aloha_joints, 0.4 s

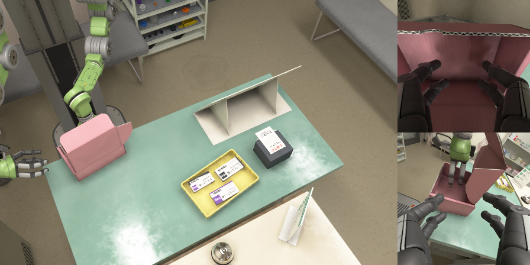R joints 30 7 68 10 130 -157 22, 506 -215 1002, -1 92 -38, 89 19 42, 64, tips 18 -40 147, 18 40 146, -18 40 147, -18 -41 146. L joints -32 -24 75 56 32 -119 -10, 467 2 911, 21 4 -98, -17 99 0, 69, tips 19 38 148, 18 -47 148, -18 -34 146, -18 34 146. Torso joints 754. Base. Camera 1343 -23 2266, -46 26 -85, 46 89 3
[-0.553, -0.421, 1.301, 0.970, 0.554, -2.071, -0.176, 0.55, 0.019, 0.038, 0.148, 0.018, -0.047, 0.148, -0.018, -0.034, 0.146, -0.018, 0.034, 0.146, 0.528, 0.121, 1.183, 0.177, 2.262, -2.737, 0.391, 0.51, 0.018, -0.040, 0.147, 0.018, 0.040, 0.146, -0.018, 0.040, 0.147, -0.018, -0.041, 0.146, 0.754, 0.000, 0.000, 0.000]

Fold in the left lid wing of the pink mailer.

[-0.344, -0.553, 1.498, 1.011, 1.007, -2.422, 0.030, 0.41, 0.019, 0.034, 0.147, 0.018, -0.034, 0.147, -0.018, -0.034, 0.146, -0.018, 0.034, 0.146, 0.492, -0.132, 1.349, 0.432, 2.191, -2.877, 0.187, 0.51, 0.018, -0.041, 0.147, 0.018, 0.040, 0.147, -0.018, 0.040, 0.147, -0.018, -0.041, 0.146, 0.762, 0.000, 0.000, 0.000]
